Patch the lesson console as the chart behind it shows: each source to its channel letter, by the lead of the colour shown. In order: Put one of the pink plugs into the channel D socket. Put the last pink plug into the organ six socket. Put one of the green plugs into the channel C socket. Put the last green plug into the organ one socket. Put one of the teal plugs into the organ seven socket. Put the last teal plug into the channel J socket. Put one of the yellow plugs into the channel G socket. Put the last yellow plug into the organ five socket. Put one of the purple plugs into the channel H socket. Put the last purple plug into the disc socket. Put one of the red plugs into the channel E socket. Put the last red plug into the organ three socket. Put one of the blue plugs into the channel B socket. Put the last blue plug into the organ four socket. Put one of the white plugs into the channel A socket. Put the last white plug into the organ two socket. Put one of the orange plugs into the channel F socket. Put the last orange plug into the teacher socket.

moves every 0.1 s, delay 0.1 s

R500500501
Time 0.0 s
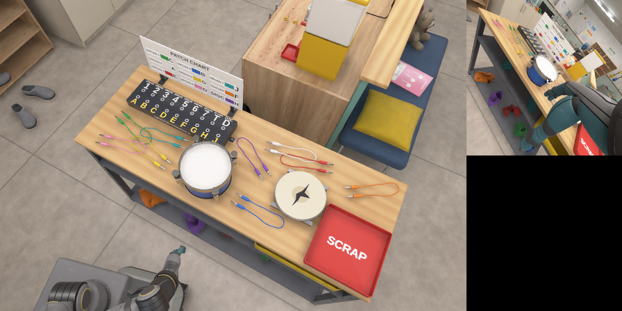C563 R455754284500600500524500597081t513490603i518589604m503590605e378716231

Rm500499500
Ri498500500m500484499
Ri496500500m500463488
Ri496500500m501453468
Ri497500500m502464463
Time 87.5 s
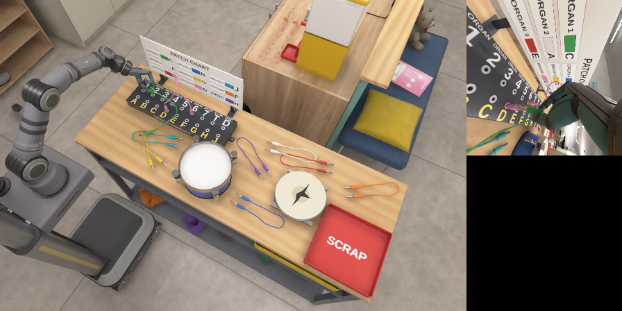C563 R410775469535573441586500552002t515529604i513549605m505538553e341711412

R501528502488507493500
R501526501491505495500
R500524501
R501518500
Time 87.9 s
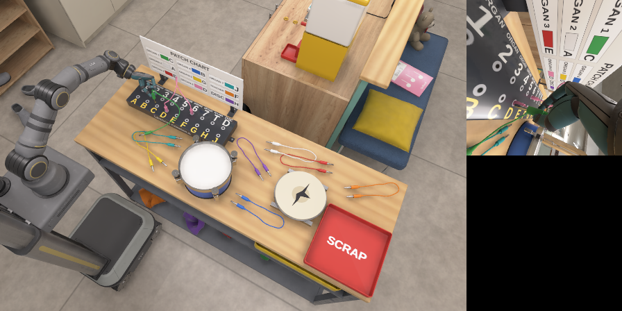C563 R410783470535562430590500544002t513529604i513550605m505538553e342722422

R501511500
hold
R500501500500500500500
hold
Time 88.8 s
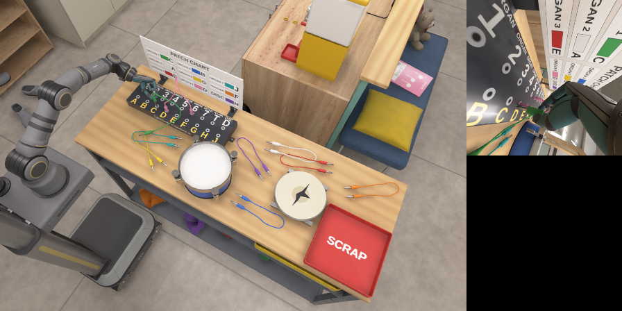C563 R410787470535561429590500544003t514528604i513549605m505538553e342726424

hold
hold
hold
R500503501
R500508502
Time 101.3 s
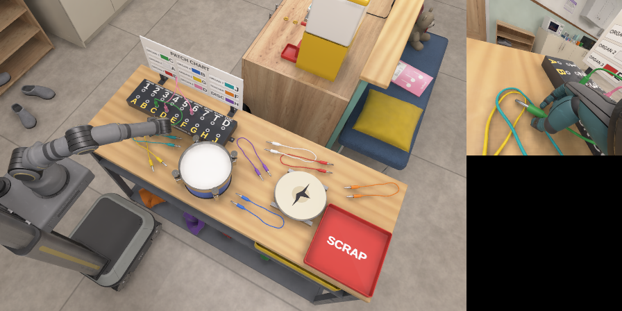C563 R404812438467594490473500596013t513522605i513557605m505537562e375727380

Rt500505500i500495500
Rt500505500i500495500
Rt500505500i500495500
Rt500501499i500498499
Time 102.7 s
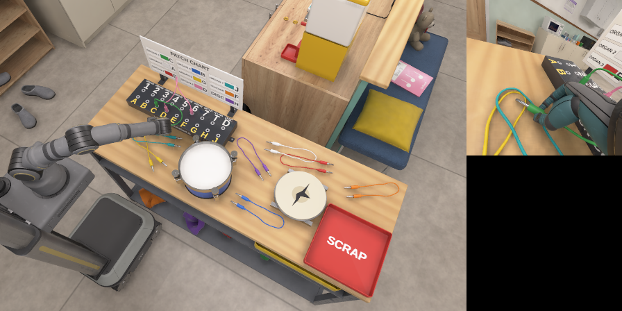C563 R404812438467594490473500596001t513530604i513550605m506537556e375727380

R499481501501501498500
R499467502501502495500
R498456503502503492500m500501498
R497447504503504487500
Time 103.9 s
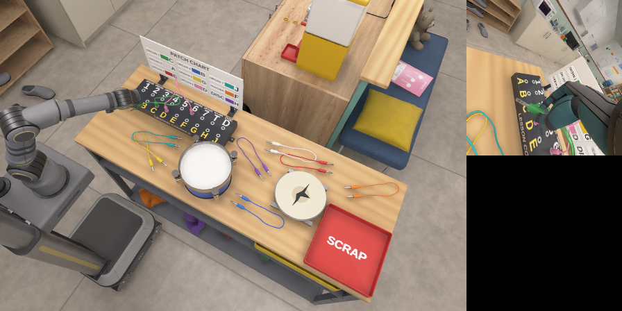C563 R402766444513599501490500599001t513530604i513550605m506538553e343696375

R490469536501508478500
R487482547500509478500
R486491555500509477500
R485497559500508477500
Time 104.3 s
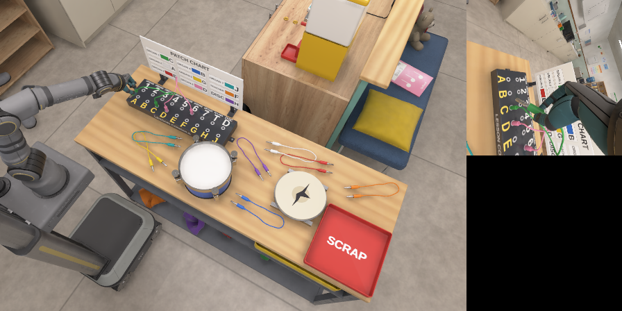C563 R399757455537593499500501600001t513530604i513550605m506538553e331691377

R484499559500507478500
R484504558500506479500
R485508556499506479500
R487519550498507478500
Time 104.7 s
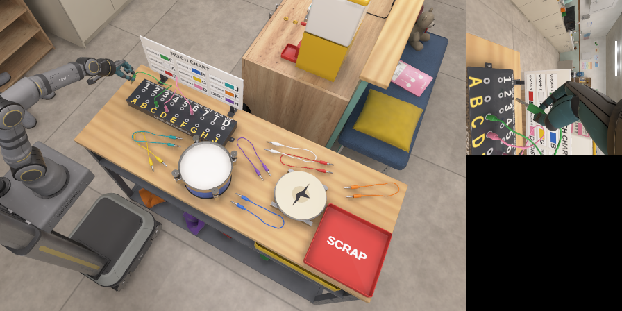C563 R395757474557582494509502600001t513530604i513550605m506538553e330692384

R490529543498508476500
R493541535498508475500
R495550527498508476500
R496554520498507478500
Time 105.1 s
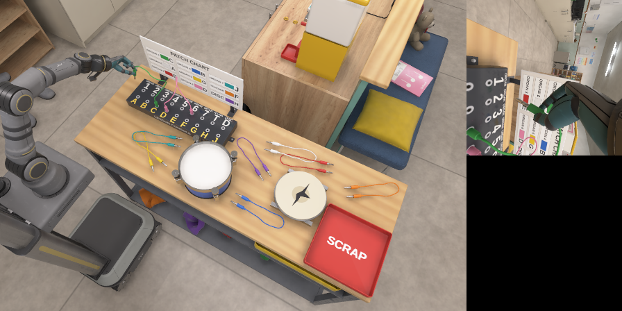C563 R392766487575565486517501598001t513530604i513550605m506538553e330697399

R497554515497506482500
R498548510498504486500
R499539506
R500526502499501495500
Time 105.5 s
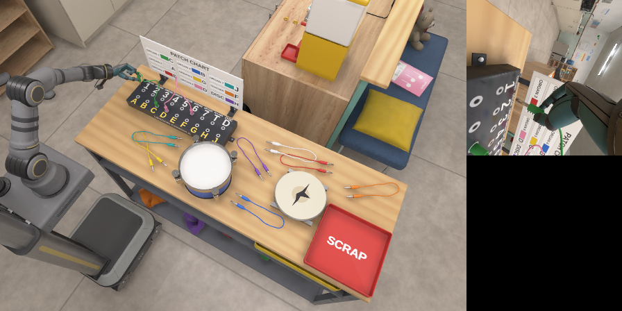C563 R391782492585549479524500597001t513530604i513550605m506538553e330707414

R500514500
hold
R501502499500500500500
hold
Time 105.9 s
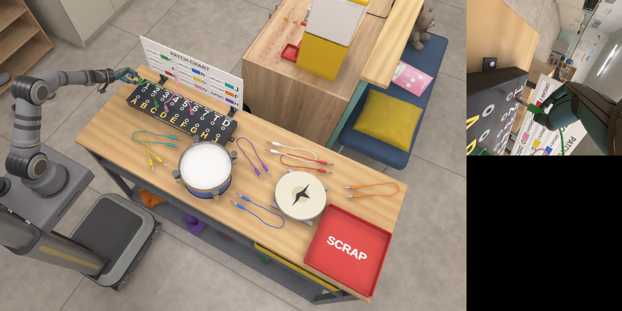C563 R391787492586546478524500597001t513530604i513550605m506538553e330712419

hold
R499502498
R498505497
R497508497e503502501
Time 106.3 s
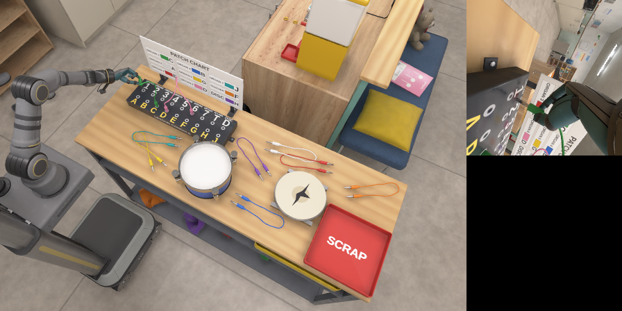C563 R391788492586547478524500597001t513530604i513550605m506538553e330712419

R498509498
R499508499
R500507499
R500505500
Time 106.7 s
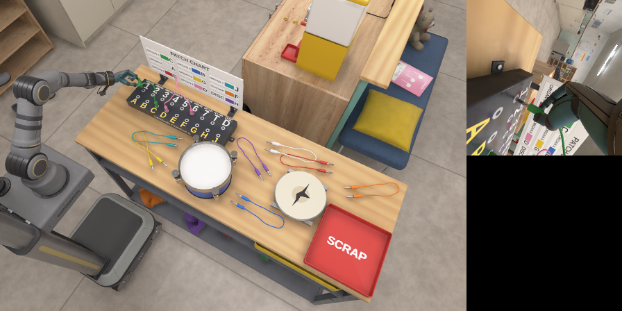C563 R390790491586547478524500597001t513530604i513550605m506538553e331713419

hold
R501503500
hold
hold
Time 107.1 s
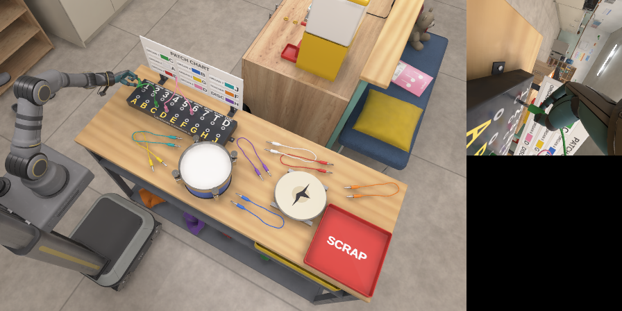C563 R390791491586546479524500597001t512530604i513550605m506538553e331713420

R501497499
R501492499
R501491499
hold
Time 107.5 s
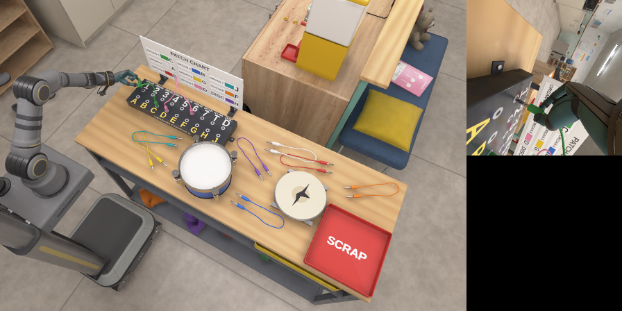C563 R390790491586547479524500597001t513530604i513550605m506538553e331713419

hold
hold
R500499500
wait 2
R504500502
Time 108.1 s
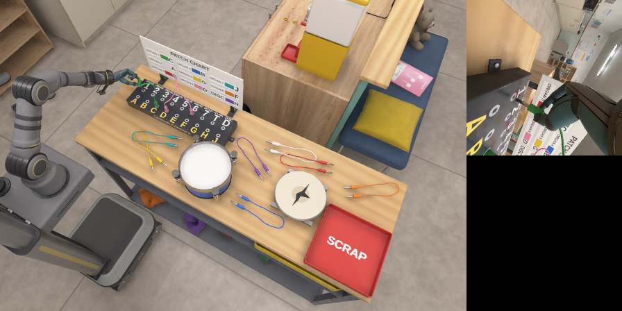C563 R390789491586547478524500597001t513530604i513550605m506538553e331712418

R508502504t504523490
R509504504
R507506503
R503507501
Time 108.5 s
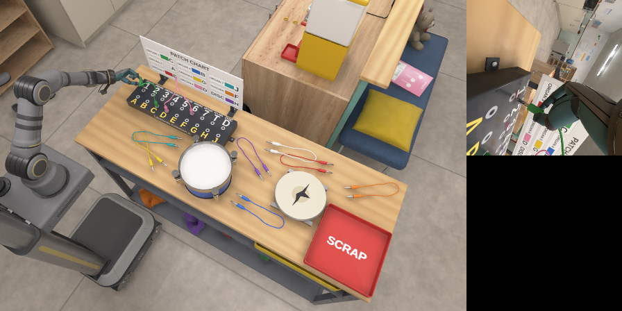C563 R392789492586547478524500597002t514530604i513550605m506538553e331713419

R502506500
R501505500
hold
hold
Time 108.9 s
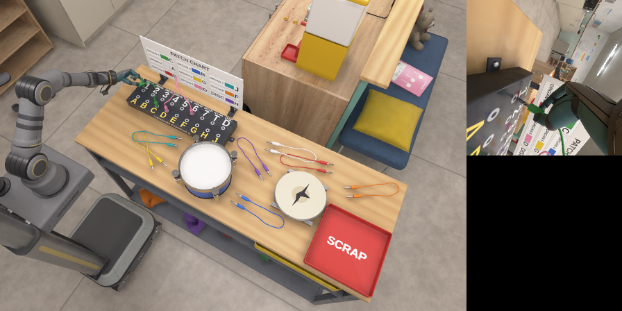C563 R392791492586546479524500597001t513530604i513550605m506538553e332714420

hold
R500503499
hold
hold
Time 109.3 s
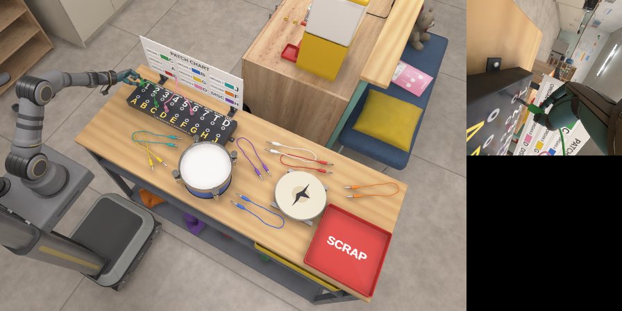C563 R392791492586546479524500597001t513530604i513550605m506538553e332714420

R500497500
R500492500
R500492500
R501493499
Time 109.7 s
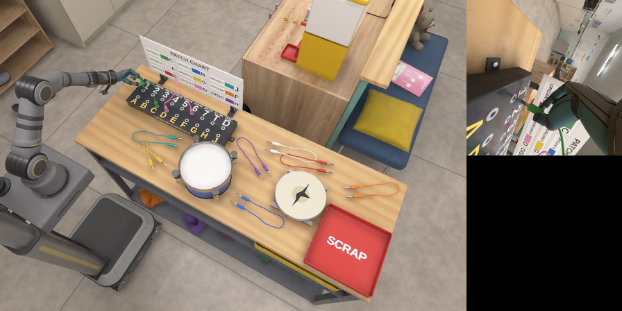C563 R392790493586547479524500597002t514530604i513550605m506538553e332714420

hold
hold
hold
hold
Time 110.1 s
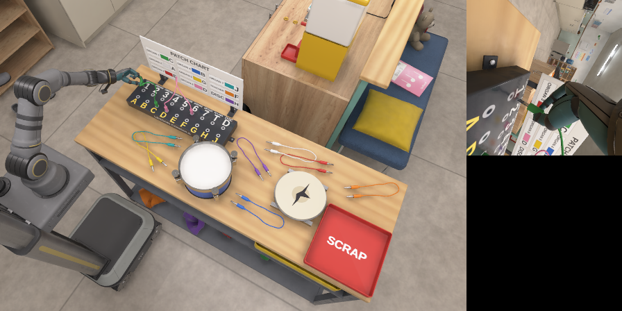C563 R392788492586547478524500597002t514530604i513550605m506538553e332713419

R496501498499500501500
R492502496
R491504496498500502500
R493505496
R496507498
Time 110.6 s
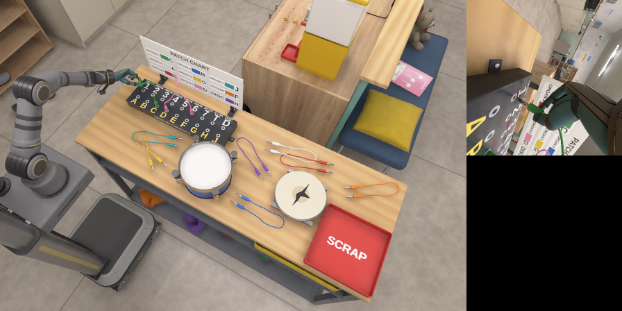C563 R390789491585547478524502597002t514530604i513550605m506538553e331712419

R499507499
R500505499
hold
hold
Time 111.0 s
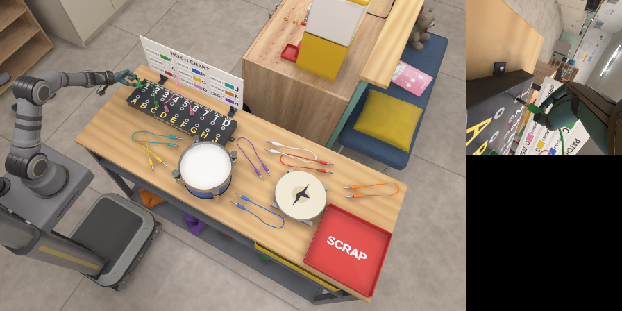C563 R389791491585548478524502597001t513530604i513550605m506538553e331713419

hold
R501497500
R501493500
R501492500
hold
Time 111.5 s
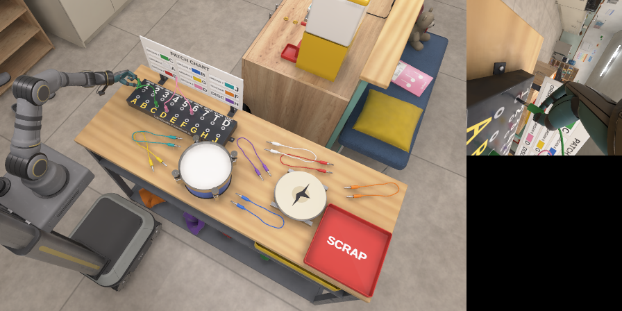C563 R389790491585548478524502597002t514530604i513550605m506538553e331712419

Rt502523490
hold
hold
hold
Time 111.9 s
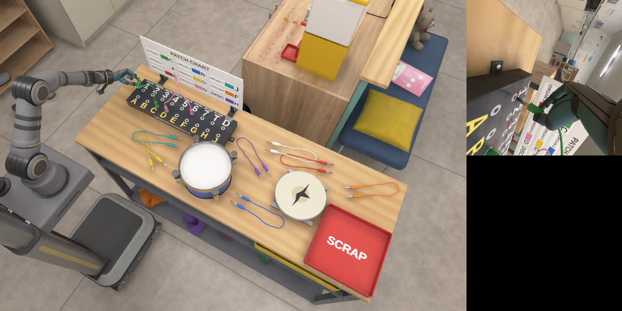C563 R389789491585548478524503597002t514530604i513550605m506538553e331711418

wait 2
R502502500
R504505500
R504508500
R503508499
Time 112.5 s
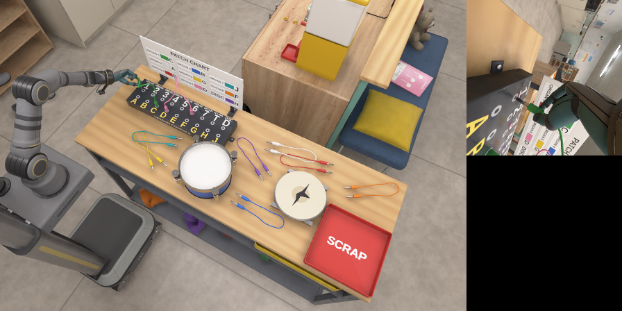C563 R390790491585548478524502597002t514530604i513550605m506538553e331712418

R501506499
hold
hold
hold
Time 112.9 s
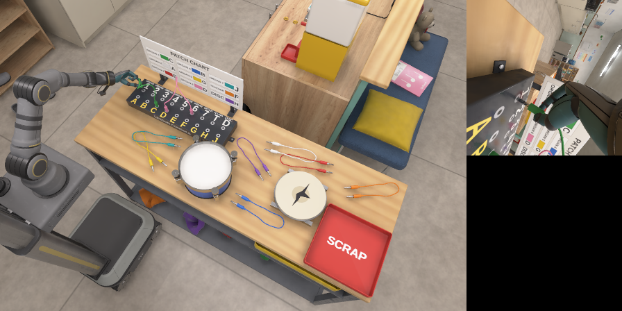C563 R390791491585548478524502597002t513530604i513550605m506538553e331713419

hold
R500497500
R500492500
R500491500
R501493499
hold
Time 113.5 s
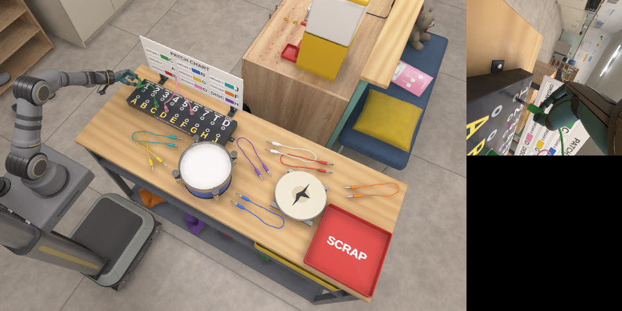C563 R390789491585548478524502597002t513530604i513550605m506538553e331712418

hold
hold
hold
R501503502
R503506503
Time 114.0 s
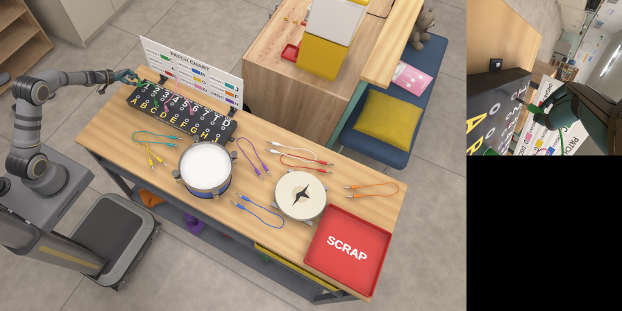C563 R390788491585548477524502597002t513530604i513550605m506538553e331711418

R503508503
R502508501
R501506500
hold
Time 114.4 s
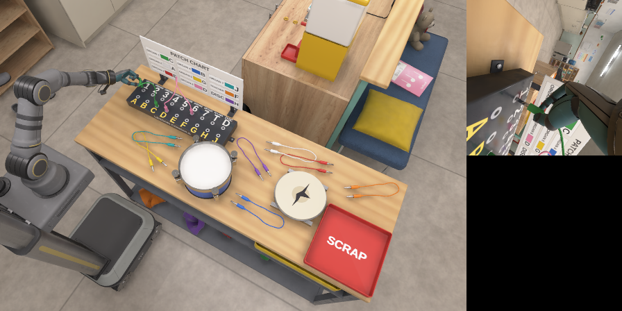C563 R391791492585548477524502597002t513530604i513550605m506538553e331713419

hold
hold
hold
R500502500501500500500
R500504501502500501500
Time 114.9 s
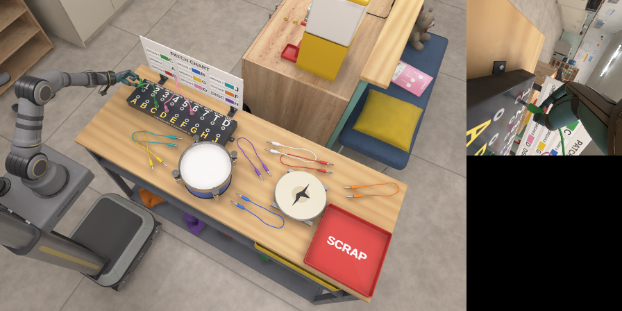C563 R391792492585548477524502597002t513530604i513550605m506538553e331714420

R500508501
R500510501
R500509500
R500508500500500500500
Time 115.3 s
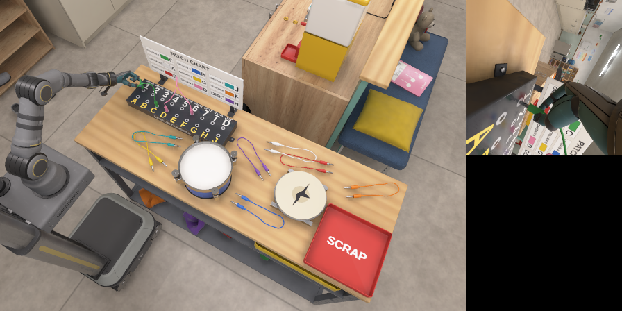C563 R391793492585549478524501597002t513530604i513550605m506538553e332714421

hold
Rt502518493i503481491
R501502499t501506498i501493498
Rt500499500i499500500
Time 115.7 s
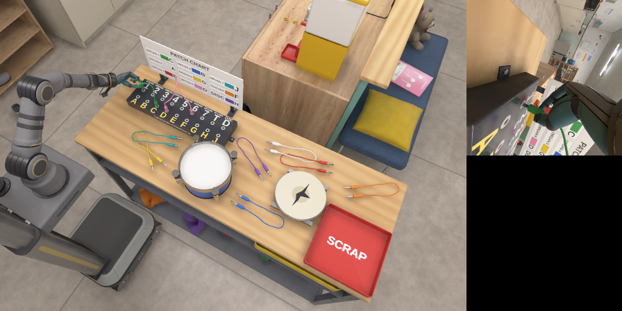C563 R390795492585548478524501597002t512530604i515550605m506538553e332715421

Rt499499500i495502500
R500502499t500499500i499502500
Rt501498500i499502500
Ri499502500
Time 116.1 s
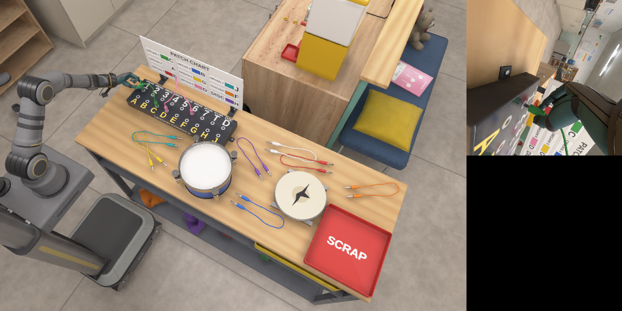C563 R390795492585549478524501597005t512527604i514552605m506538553e332716421

hold
R501498500501500501500t500498500m500499502
R502494500502500508500m500500504
R503489500504500515500m500500505
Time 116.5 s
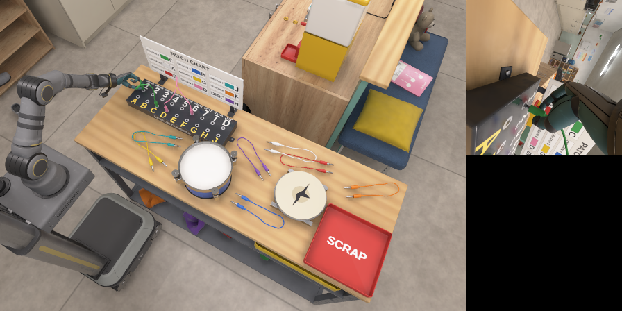C563 R390796492584549478524501597008t512525604i513554605m506538554e332716421

R503485500505500522500m500500503
R504484499506500524500m500498504
R503487499507500525500
R503491499507500524500m500500504
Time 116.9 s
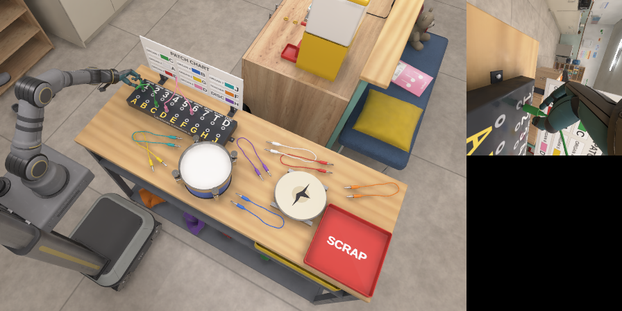C563 R391792492571568481524501597008t512525604i513554605m506536559e334711416

R503495500507500524500m500500502
R504497500506500523500
R504498499506500523500m499500501
R504497499506500523500
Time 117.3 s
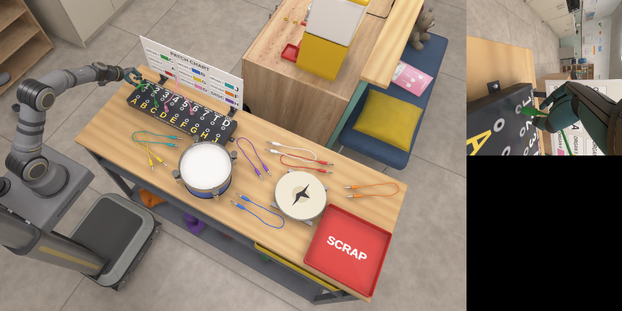C563 R391791492551585487524501597008t512525604i513554605m506536561e339708410

R504498499506500523500
R504498499507500523500t500502500i500497500
R504498499507500524500t500504500i500495500
R504498499506500523500i500495500
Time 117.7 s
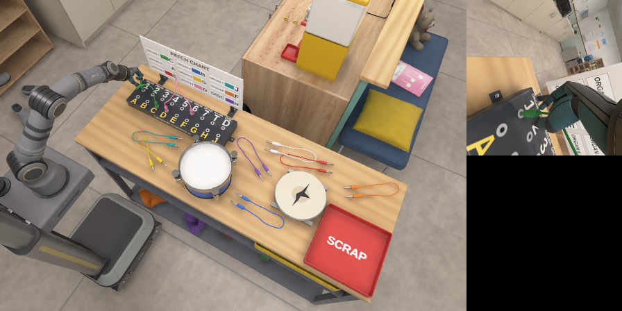C563 R391791492527596493524501597007t512525604i513553605m505536562e350709404

R503498500505500517500t500504500i500495500
Rt501500500i500499500
R501499500t501506498i501492497
Rt500501500i500499500
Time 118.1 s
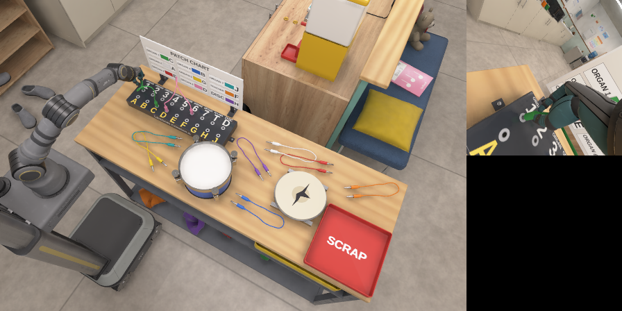C563 R391791492510599497524500597001t513529604i513549605m505536562e359714399

R501505499t500505499i501494498
R500510499t501514495i502486494m500500498
R500516500t503523490i505477488m501500497
R500521500i504479489
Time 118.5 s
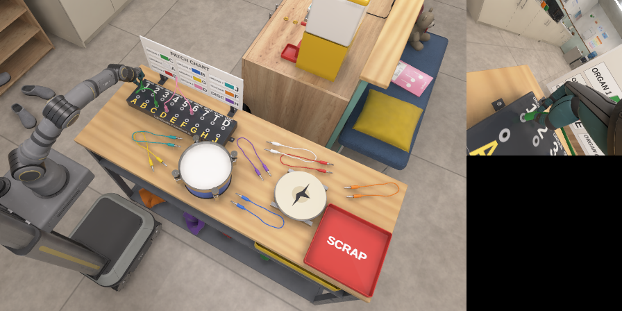C563 R392791492510599498524499597000t513531604i514545604m505536561e360714399

R501524499t503520491i504480490m500500497
R501524499
R501519498t502519492i503483492m500500497
Rt502517493i503485493
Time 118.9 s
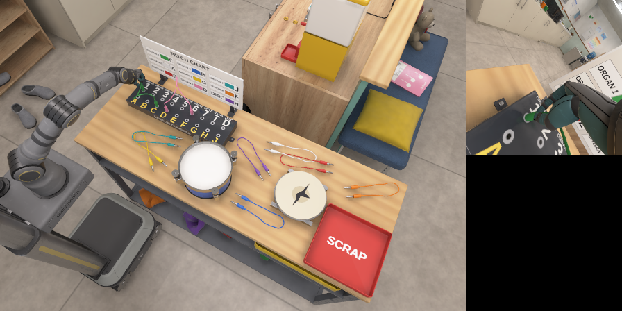C563 R391794493510599500524498597000t513531604i514544604m505537558e360715400

Rt501512496i502490496m500500497
Rt500507498i501495498
Rt500505499i500497500m500501500
Rt500506498i500496499
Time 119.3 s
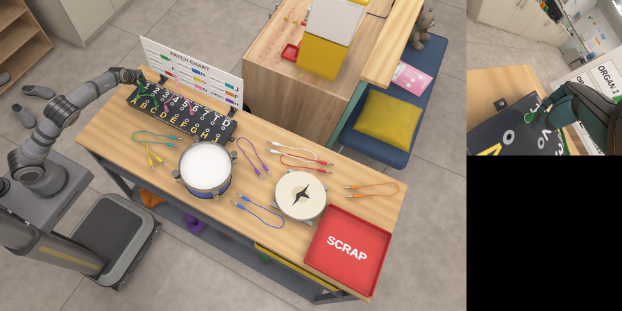C563 R391795493510599500524498597000t513529604i514544604m505537555e360716400

Rt501507498m500500502
Rt501505499i501497499
Rm500499502
R502512498m500500502
R502503498m500500502
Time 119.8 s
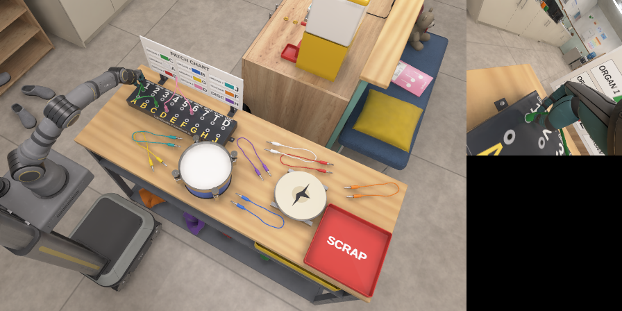C563 R391795493510599499524498597000t513529603i514544604m505537556e360716400

R502498498t501504499i500498499m500500502
R502498498t500499500i499504500m500500503
R502496499t500494501i499510501m500500504
R501494499t499492501i498511501m500500502
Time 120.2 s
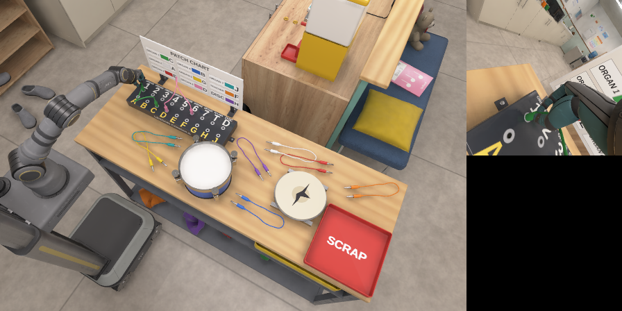C563 R391794492510600498524500597000t513530604i514546604m505537558e360715400

R501487500i499509501m500500502
R500480500m500500502
R501473499
R501469499
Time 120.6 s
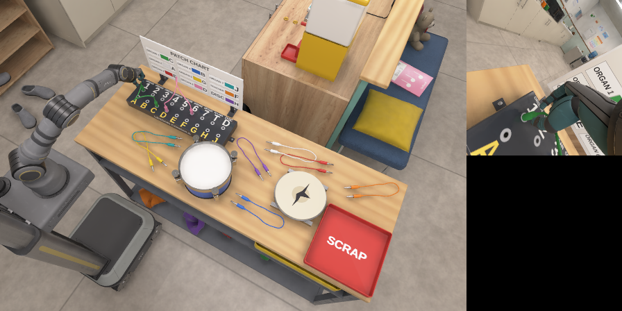C563 R392791492510600498525500597012t512522605i513557606m505537562e359714399

R501472499e499494492
R501481500
hold
hold
